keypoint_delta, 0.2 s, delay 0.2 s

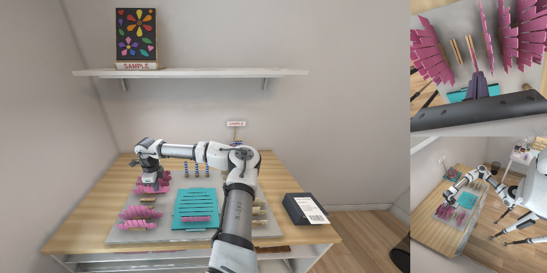R -225 518 437, 0 100 0, -3 0 100, 1. Base. Camera 620, 0 49 87, 100 0 0

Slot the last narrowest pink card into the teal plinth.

R595495516505500505506500496 B500500500
